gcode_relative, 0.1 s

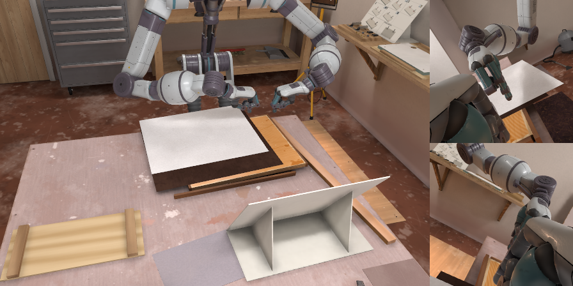R 387 83 845, -10 32 -94, 2 95 32, 0, tips 29 54 100, 26 60 154, 8 54 93. L 407 206 844, -8 -33 -94, -9 94 -32, 0, tips 30 -55 100, 26 -59 153, 8 -55 93. Base. Camera 1754 -423 1678, -79 20 -57, 24 97 2

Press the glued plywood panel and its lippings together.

T1 G91 G1 X0.5 Y2.2 Z-2.0
T2 G91 G1 X-0.5 Y-2.1 Z-1.1
